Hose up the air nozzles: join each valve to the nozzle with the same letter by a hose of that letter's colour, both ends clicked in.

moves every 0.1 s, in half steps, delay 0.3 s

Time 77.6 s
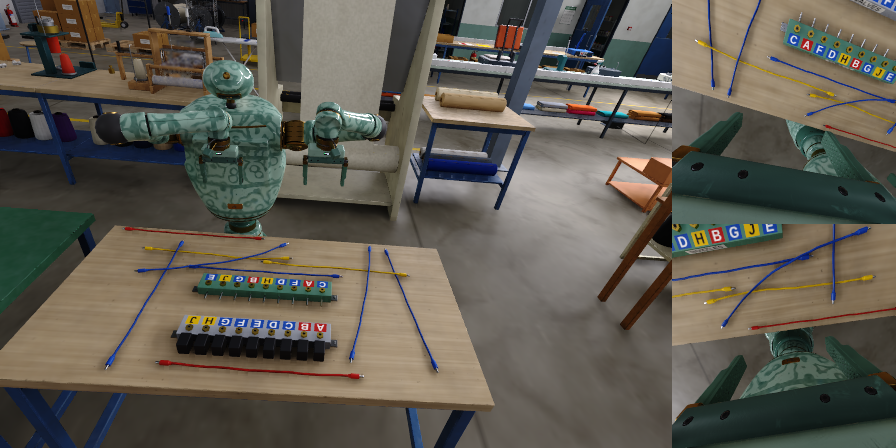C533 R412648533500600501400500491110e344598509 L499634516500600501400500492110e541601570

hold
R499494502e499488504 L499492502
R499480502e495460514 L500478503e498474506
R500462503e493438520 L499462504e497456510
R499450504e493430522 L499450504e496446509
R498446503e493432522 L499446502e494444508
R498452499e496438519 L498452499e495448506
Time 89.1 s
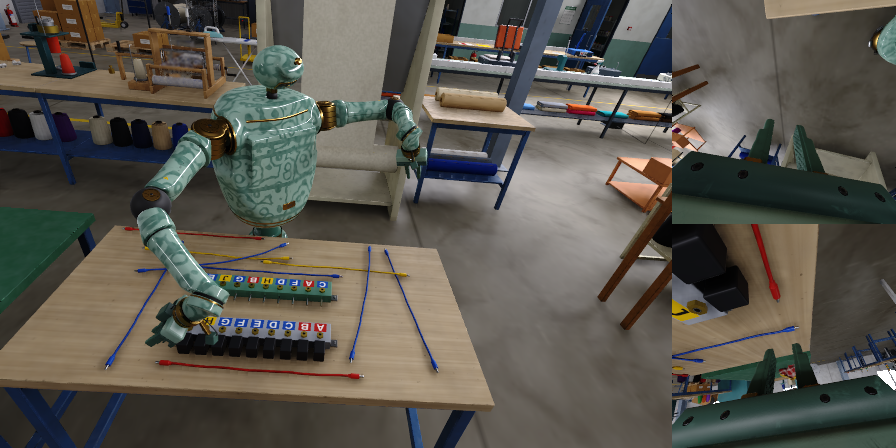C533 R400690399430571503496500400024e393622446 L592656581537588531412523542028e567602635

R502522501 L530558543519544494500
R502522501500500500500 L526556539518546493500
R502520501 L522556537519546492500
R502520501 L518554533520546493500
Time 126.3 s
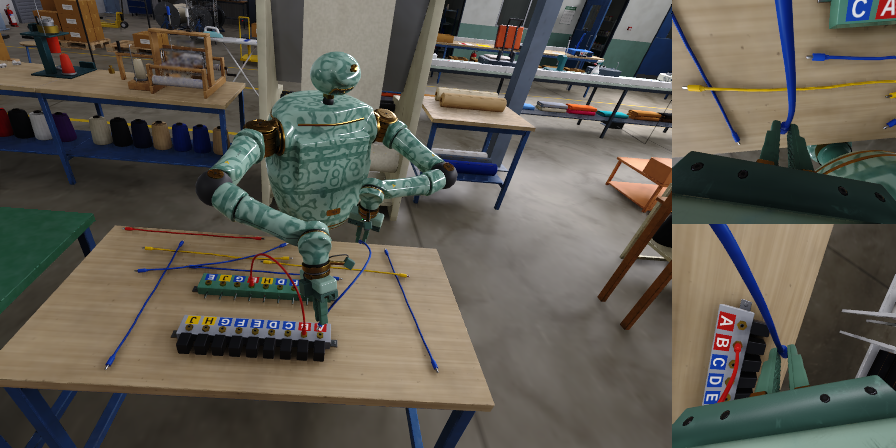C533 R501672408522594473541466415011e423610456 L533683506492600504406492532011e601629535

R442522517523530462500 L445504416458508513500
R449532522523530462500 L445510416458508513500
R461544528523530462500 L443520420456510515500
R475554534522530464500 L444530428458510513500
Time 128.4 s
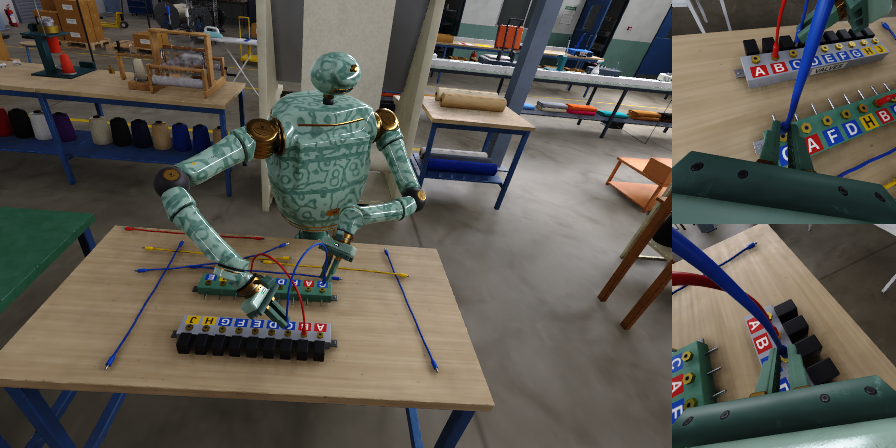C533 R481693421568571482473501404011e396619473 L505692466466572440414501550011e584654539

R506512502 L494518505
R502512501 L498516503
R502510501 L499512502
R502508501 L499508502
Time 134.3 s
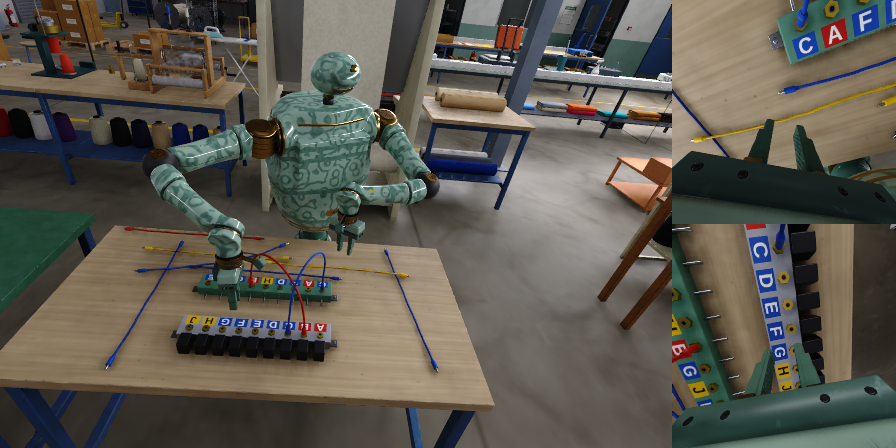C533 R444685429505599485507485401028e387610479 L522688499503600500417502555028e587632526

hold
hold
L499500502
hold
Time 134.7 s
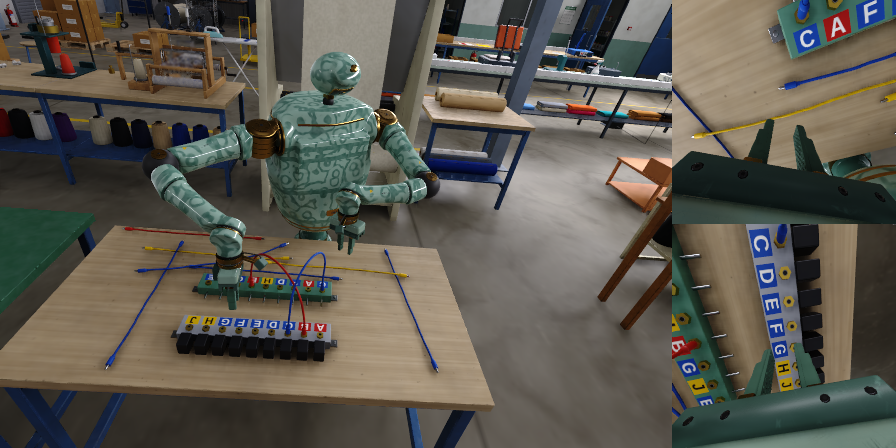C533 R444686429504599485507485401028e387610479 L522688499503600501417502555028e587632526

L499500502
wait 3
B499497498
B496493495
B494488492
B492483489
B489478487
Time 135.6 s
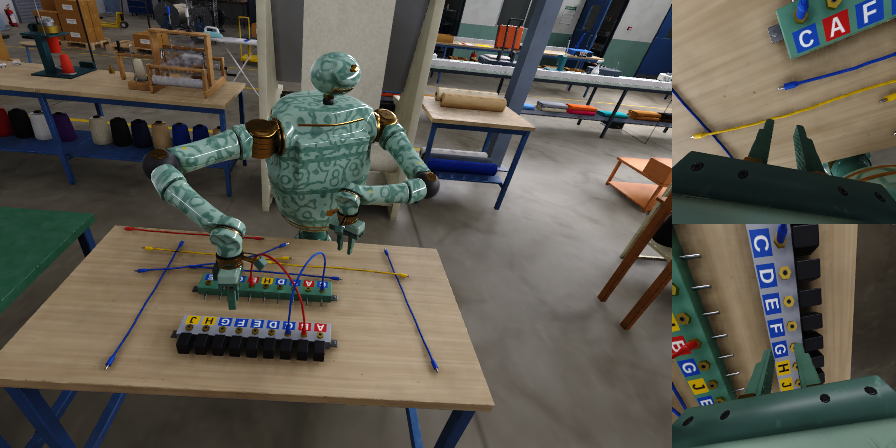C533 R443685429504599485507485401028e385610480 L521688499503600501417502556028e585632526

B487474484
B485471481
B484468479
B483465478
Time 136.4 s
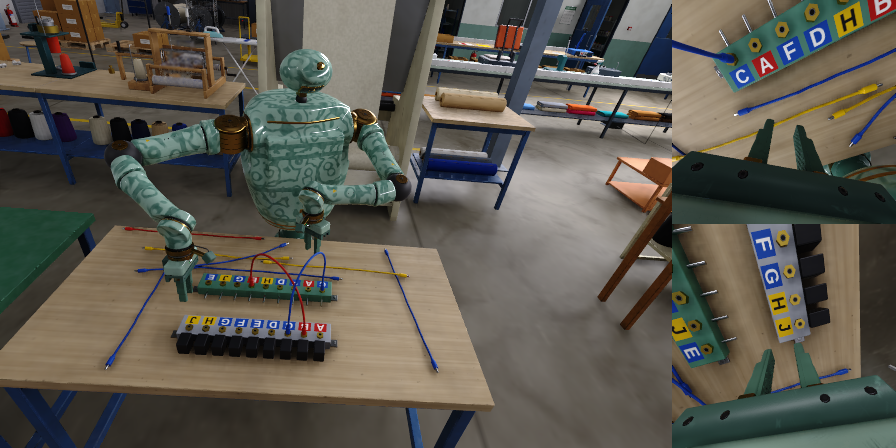C533 R403686434503599485497485401028e349610492 L488688496503600500423502564028e553632515

B481464477
B482465478
B484468480
B486472482
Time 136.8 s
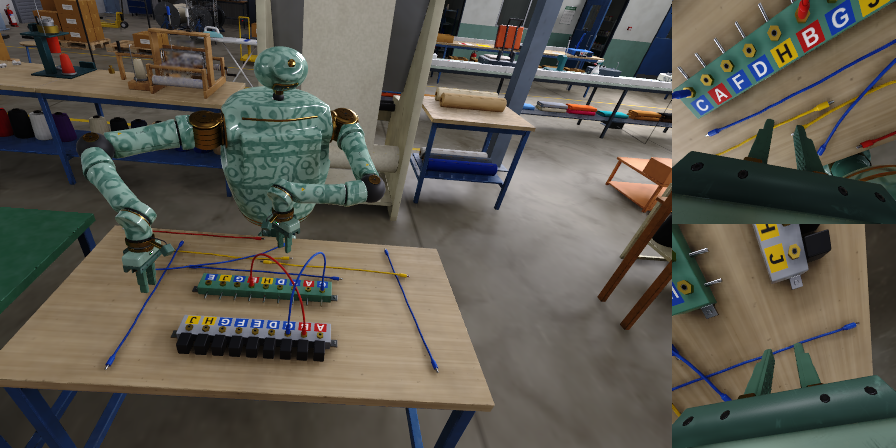C533 R371686442501599485489485402028e325610502 L461688497503600500428502570028e530632511

B488475484
B490479486
B492483489
B494488492
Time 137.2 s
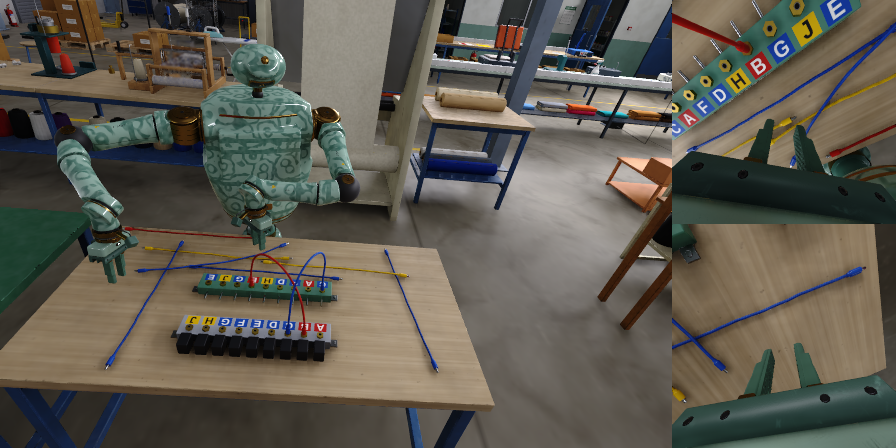C533 R350686448501599485483485403028e307610511 L442688498503600500433502574028e512632508

B496493496
hold
hold
hold
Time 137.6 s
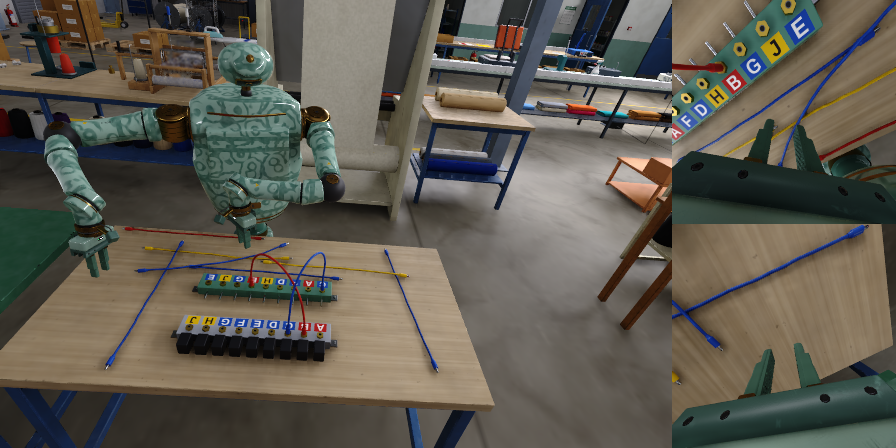C533 R340686451500599485481485403028e299610515 L434688499503600500434502575028e505632507

hold
hold
R492504514502496511500 L514502515507500490500
R484510528504492525500 L530508533517500480500
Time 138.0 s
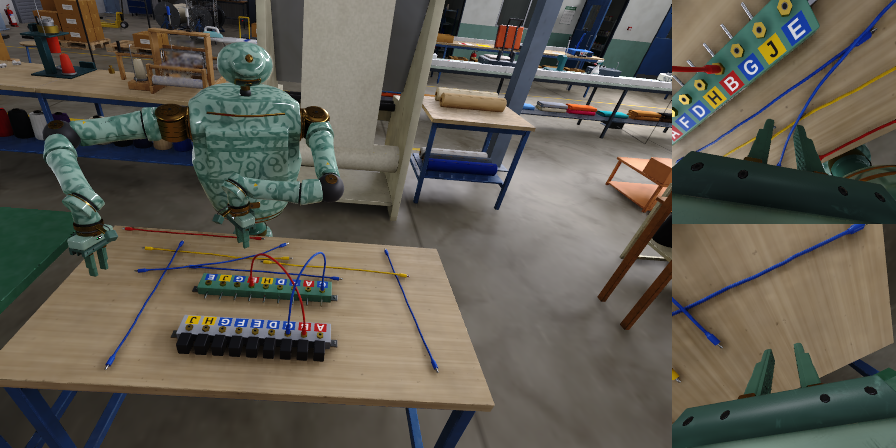C533 R341686452500599485481485403028e299610515 L434688499503600500434502575028e505632507

R486514545507486538500 L546510552525502474500
R496516559509484544500 L558510569528502469500
R507518568510482547500 L567512578531502466500
R522522571508482549500 L568516579531502466500e494488495
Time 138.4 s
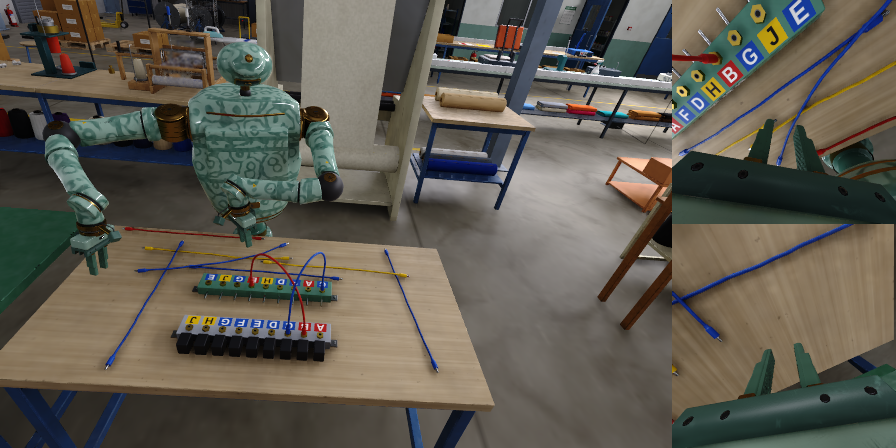C533 R338687456488598487487485402028e300611514 L439689504513599508435502576028e504628506

R535526574508482549500 L567520580531500466500e491502498
R543528572507482548500 L564524575530500467500e490510500
R544528561506484542500 L552526561526502472500e488516503
R538526546506488532500 L538526546520502477500
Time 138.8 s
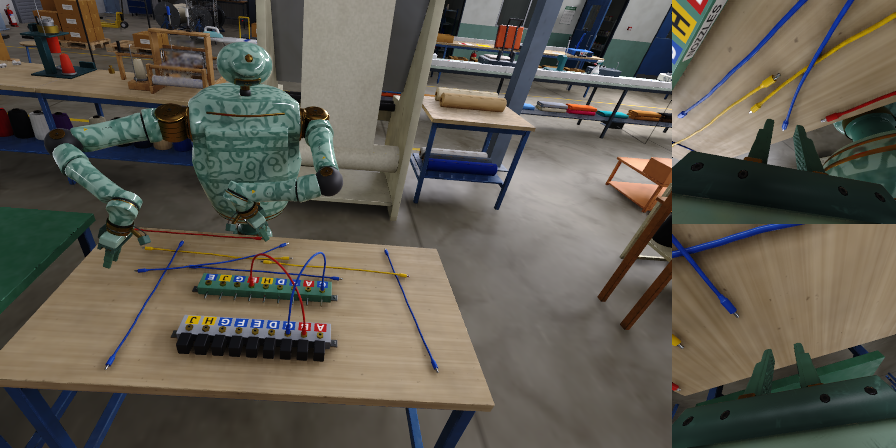C533 R341692471456589489505490401028e307617504 L453692520537588529436501577028e503625505

R526524529503492522500 L521524528514500485500
R514520515502494514500 L509522514509500492500
R505510506502498507500 L504512505
hold
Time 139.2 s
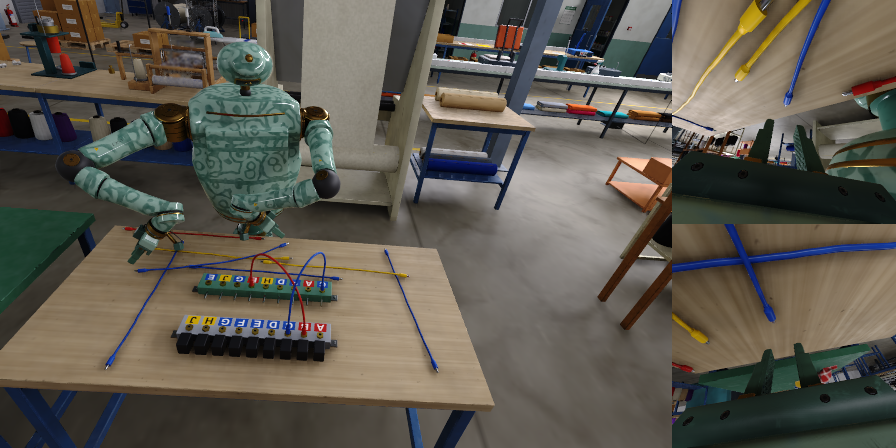C533 R349698482434574487517498402028e322626491 L463698532553573542437501578028e500629506

R500498503500500500500
hold
R500500500
R500502500 L502502501
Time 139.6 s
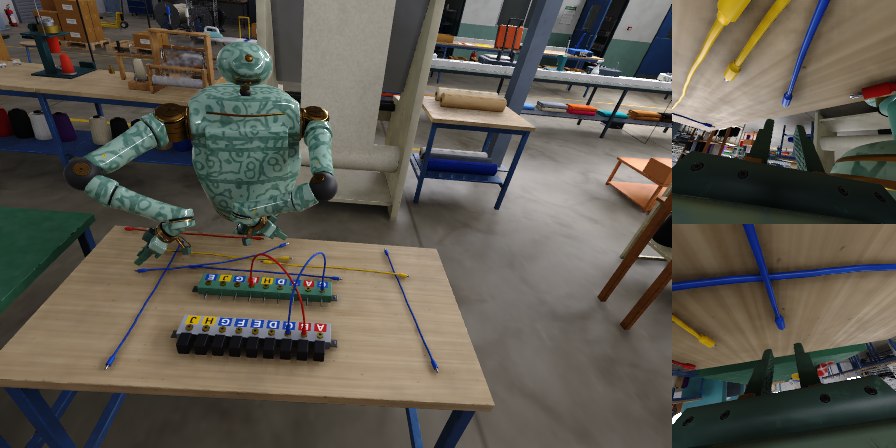C533 R350700484431571486519500402028e325627489 L464700533555571544437500578028e499630506

R501516498500504500500 L503516500
R504530498502506501500 L504532498501498498500
R504536498502506501500 L502538497
R504536498 L501536498
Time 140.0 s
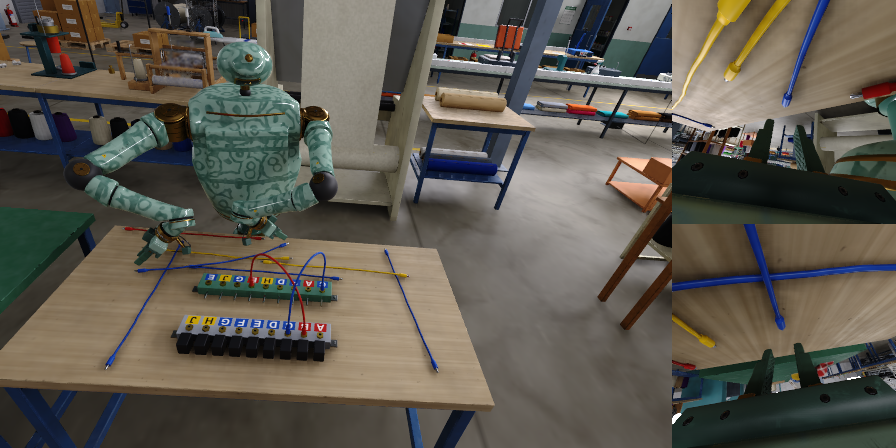C533 R350701484431571487519500402028e326628489 L464701533555571544437500578028e499631506

R503530500 L500530500
R499524502 L500524500e502524511
R499516502 L500516500
R502510501 L500510500
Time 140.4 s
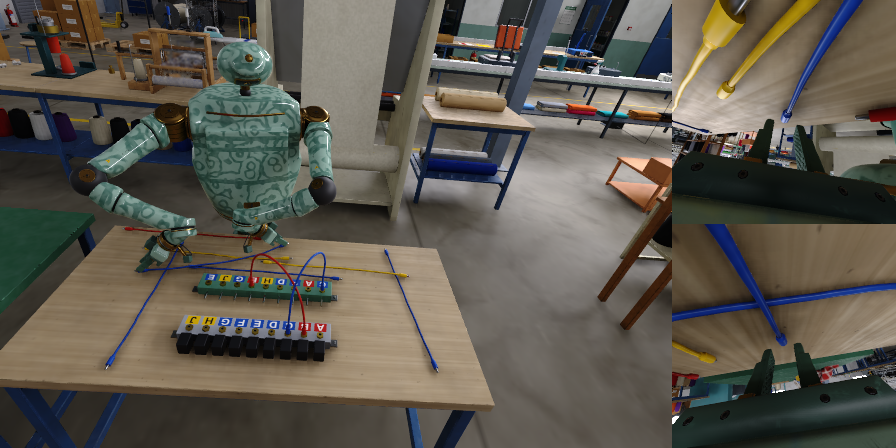C533 R351709483430570490515501401028e329633489 L465709533555570545437500577028e498637509

R502506501 L500508500
R502506501500500497471 L500508500497500500472
hold
hold
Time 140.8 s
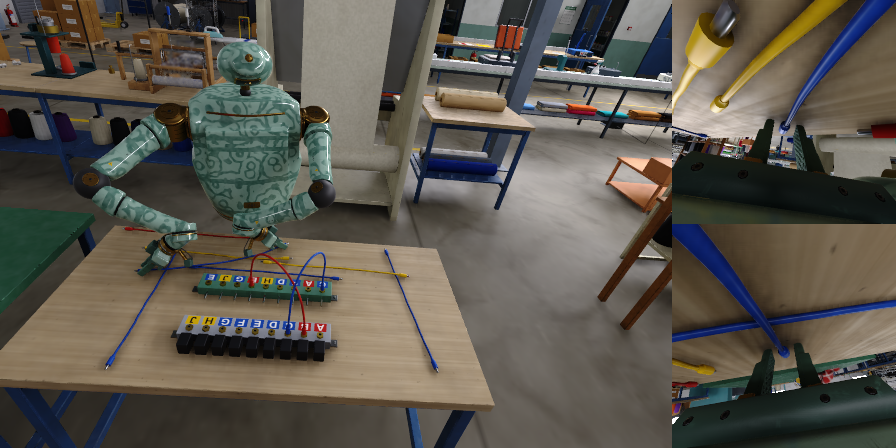C533 R351711483429570489515500401028e329634489 L465711533555570545437499578028e498639510

hold
hold
hold
R504482495498504489500 L506490492489496504500
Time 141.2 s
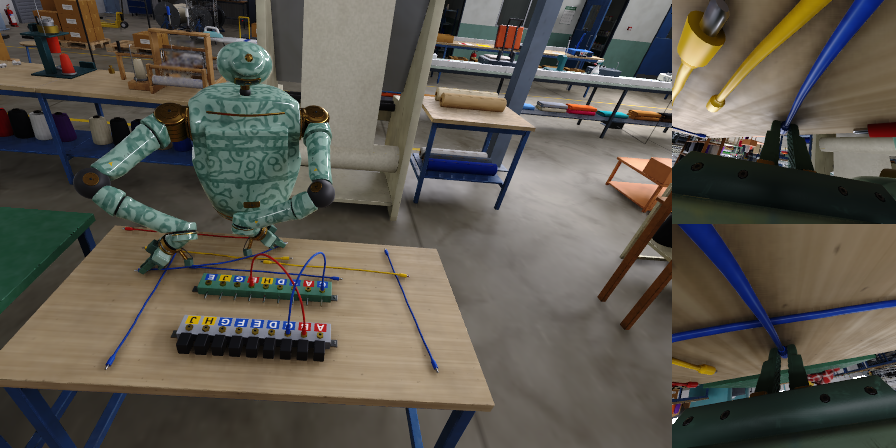C533 R351711483430570489515500401011e329634490 L464712533555570546437499577011e498639510

R511456488496508479500 L508470489478492509500
R532436474494512468500 L508446486469486514500
R556430462492516457500 L508434479461482518500
R580440447490518453500 L511436466458480519500e574446505
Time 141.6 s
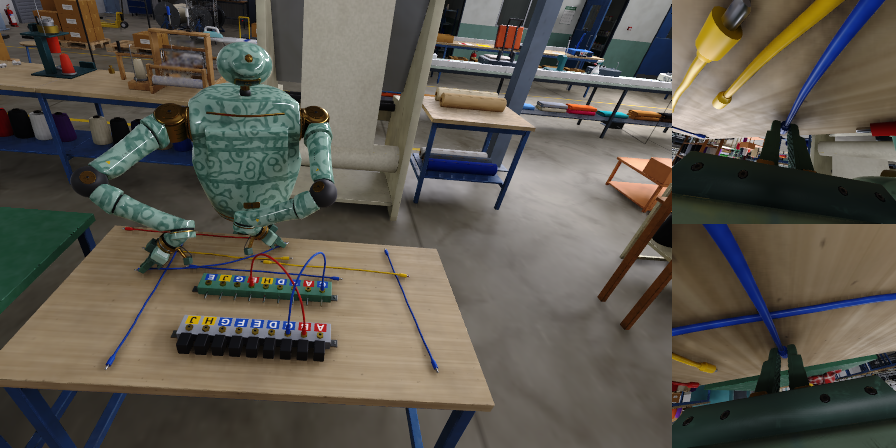C533 R352707482435575490513498401011e325631491 L465709532551575541434503575011e502636509

R597458438490518453500 L514444455458480519500
R606472432492518454500 L513454450460480520500
R609480435492516454500 L511462446461482518500
R612488437491514456500 L509468444461484518500
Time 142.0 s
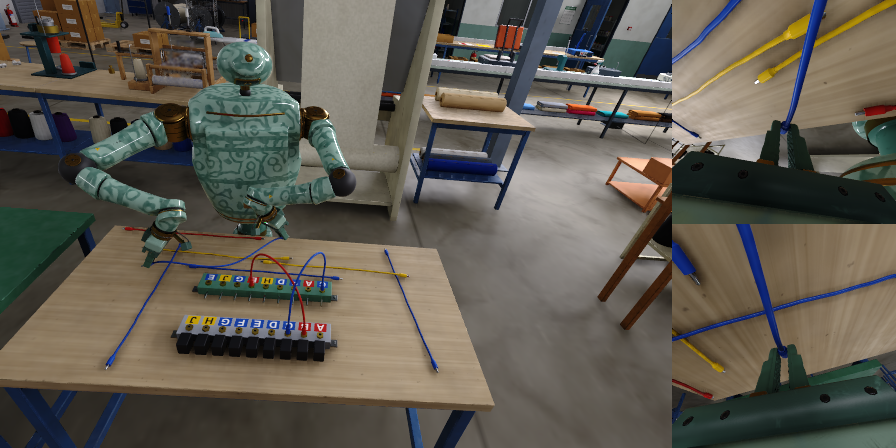C533 R369694471463592491497489401011e322623491 L467695525534591521423514562011e518624510

R614492435490514457500 L508474443462484517500
R618494436491514458500 L510480440464484515500e543504530
R617498438492514461500 L507484438465484516500
R617498441490514463500 L504486438465484516500
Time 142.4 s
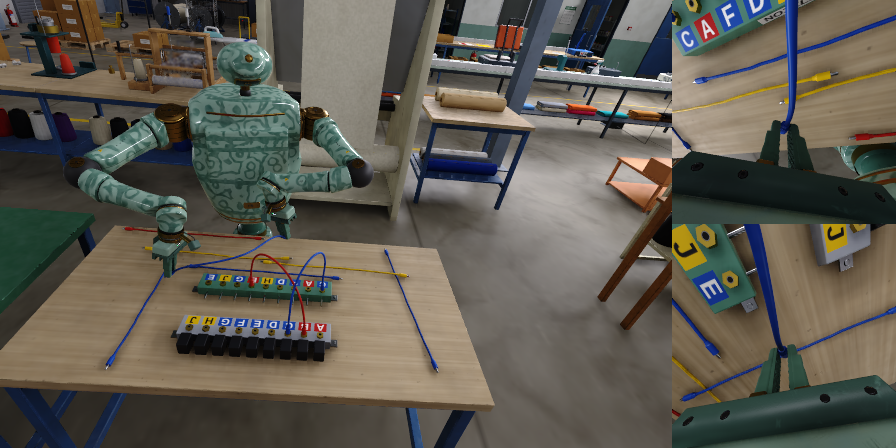C533 R393691456493599488481487403011e329626486 L469688512519598497413519546011e530619515

R618500443492512464500 L504490438466486515500
R616500445492512464500 L502494437466486515500
R617500448492512464500 L500496433466486515500
R618502449492512467500 L500500430465486516500
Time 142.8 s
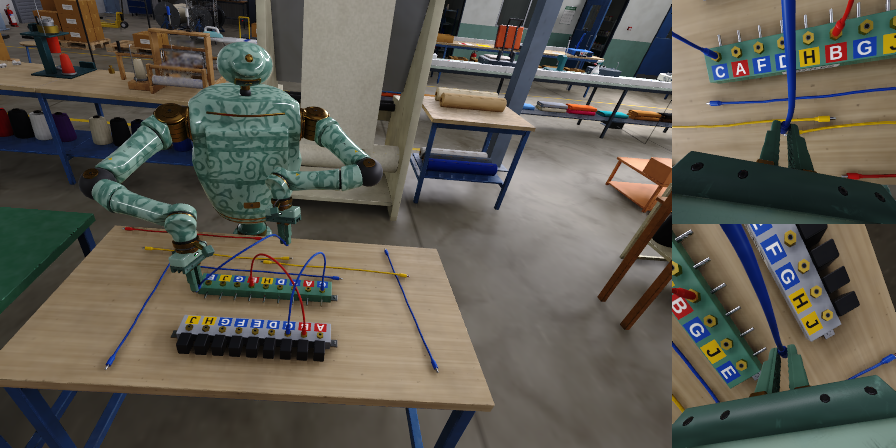C533 R419690443519596482468489406011e342631481 L470685498509596474406517530011e536622521

R618502449492512467500 L499504432468486516500
R619502452492512467500 L497508430466486515500
R616500455493512470500 L494514431465486516500
R600502463494510475500 L493518440469488514500
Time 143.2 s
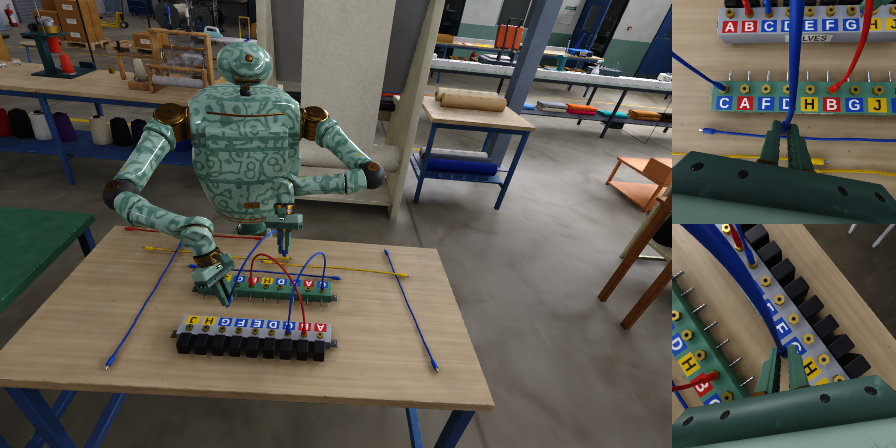C533 R448689429544586474456495410011e359638479 L470685481502586449402511514011e539627525

R580504473494508478500 L494522451473490512500
R551508486495506486500 L496522469478492509500
R525508494498502493500 L495520486485494506500
R510506500 L498512496
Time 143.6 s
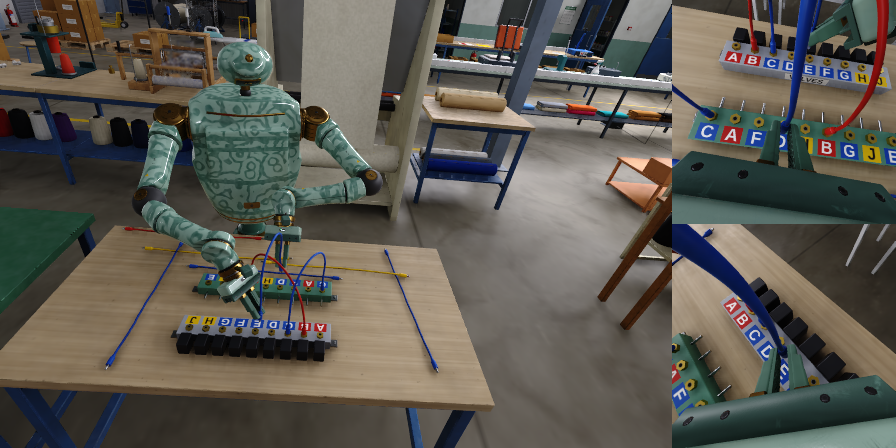C533 R466689421556577468450500413011e377641481 L469689469500574433400503504011e537636528

hold
hold
L499500502
hold
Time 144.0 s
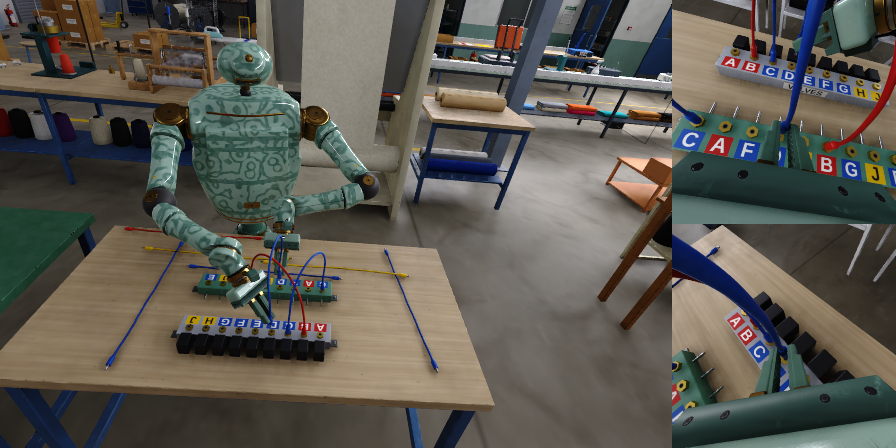C533 R470690420558574466449500414011e380642481 L469691467500570428400500501011e537639529

hold
R503508502 L500510503
R505518504 L500520503
R502522504 L500524503
R500520503 L499522502
R500514503 L499516502
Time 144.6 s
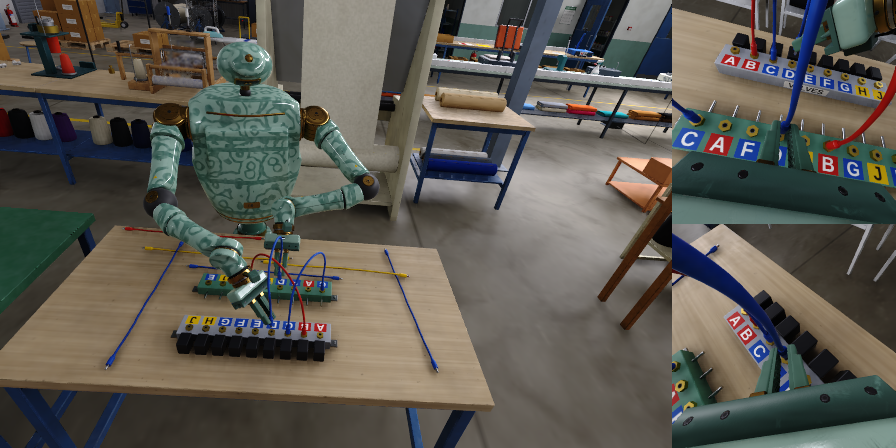C533 R470693420558575466449500414011e381643482 L469694467500570428400500501011e536640529

R500508503 L502510501
R500508500 L502508501
R500508500 L499508502
R500510500 L499510502
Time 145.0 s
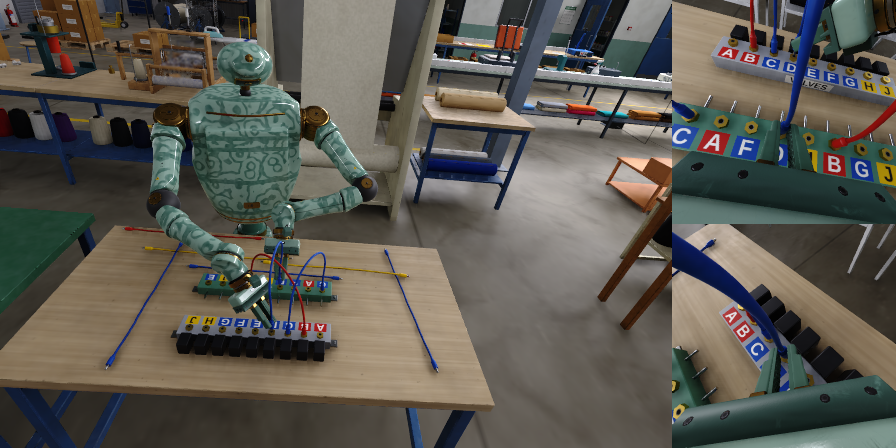C533 R470696421558575466449500414011e382644483 L469698467500570428400500501011e536642530

R499510502 L499510502
hold
hold
hold
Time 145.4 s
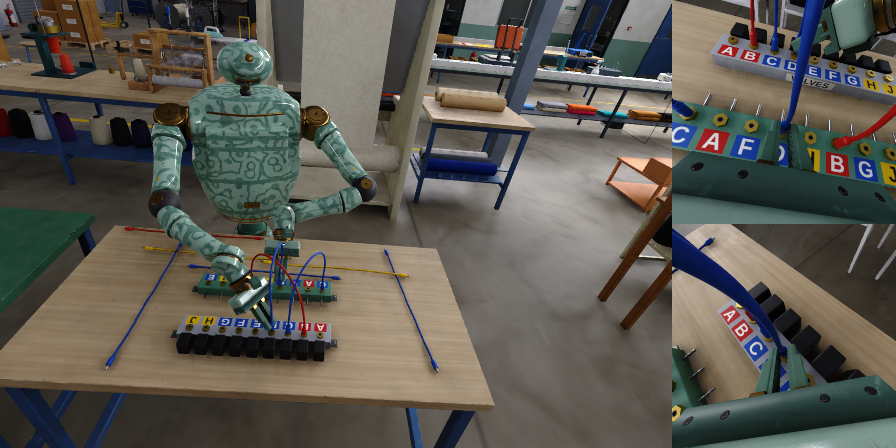C533 R470698421558574466449500414011e383644483 L469699467500569428400501501011e535643531

R500516500 L499514502e498498496
R500524500 L499522502
R499530502 L499526502
R499534502 L499532502
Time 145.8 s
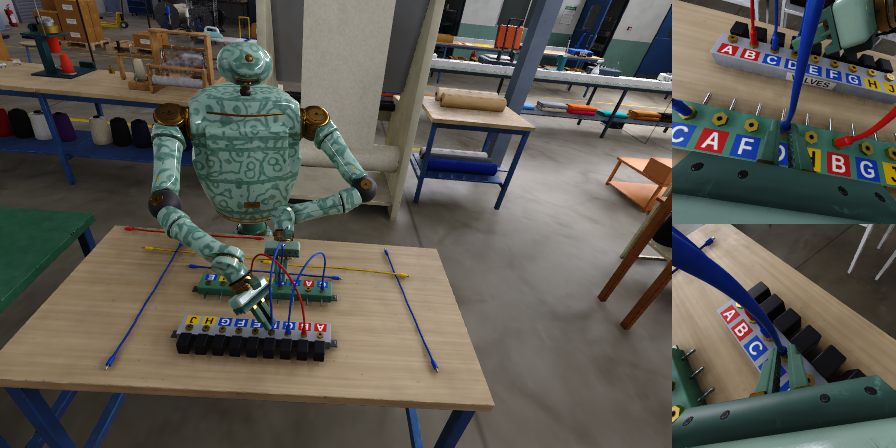C533 R470698421558574466449500414011e383645484 L469700467500569428400501501011e535643530

R499536502 L499534502
R499536502 L499532502
hold
hold
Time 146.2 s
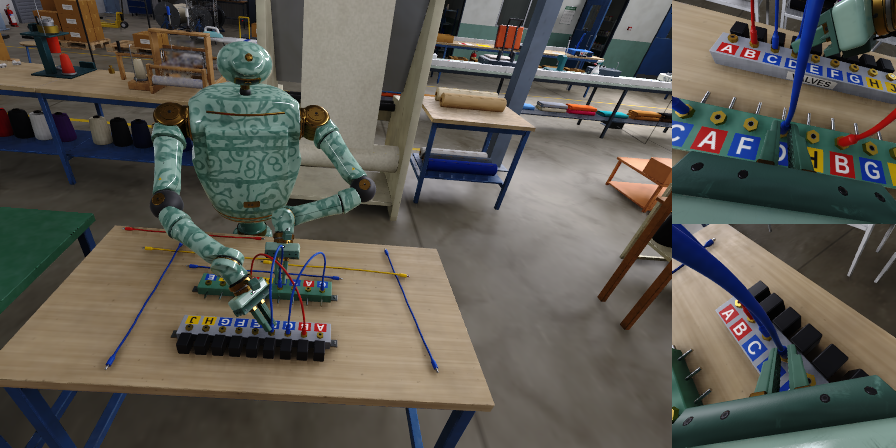C533 R470700421559573465449500414011e383646484 L469702467500567426400501500011e535644531

R499516502 L499518502
R500506500 L499508502
R500498500504500505500 L499500502
R500494500 L499496502
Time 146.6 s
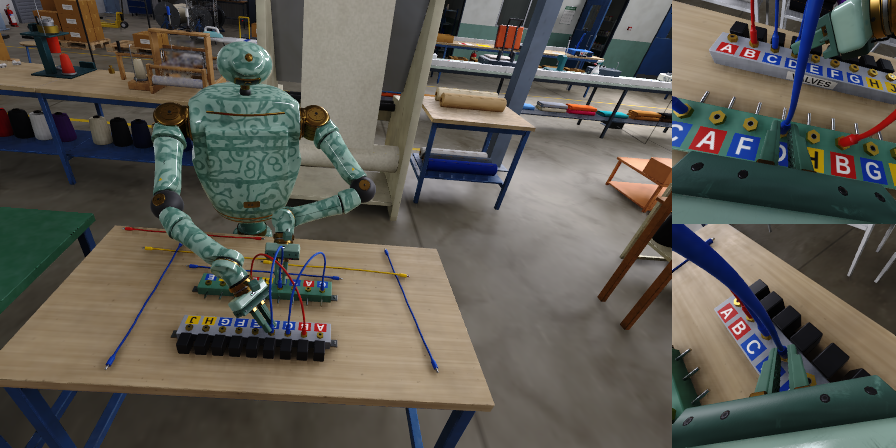C533 R470700421559573465449500414011e383646484 L469702467500567426400501501011e535644531

R500492500
hold
hold
hold
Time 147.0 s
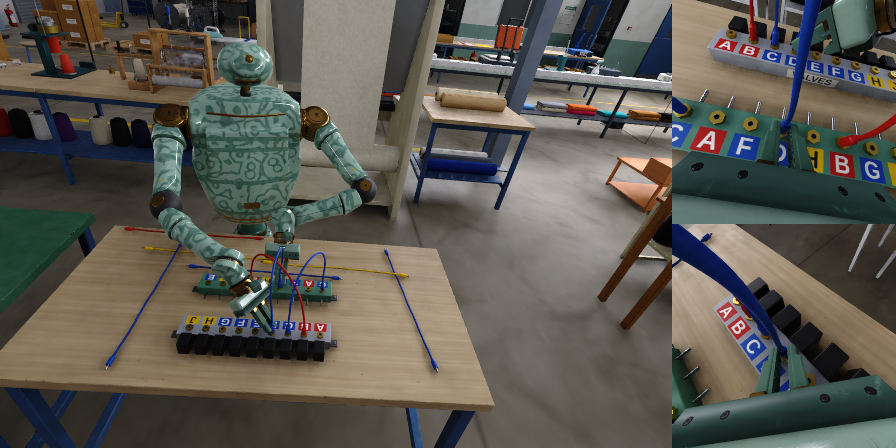C533 R470700421557575466449500414011e383645484 L469702467500570428400500501011e535644530

R499498502500500500500
hold
hold
hold
hold
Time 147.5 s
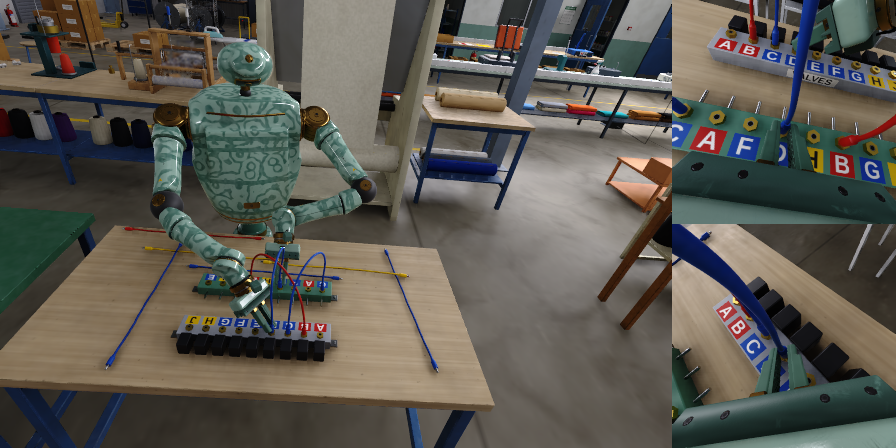C533 R470700421557575467449501414011e384645484 L469702467500570429400500501011e535643530

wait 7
R499498502500500500517 L499496502500500500517
hold
hold
hold
hold
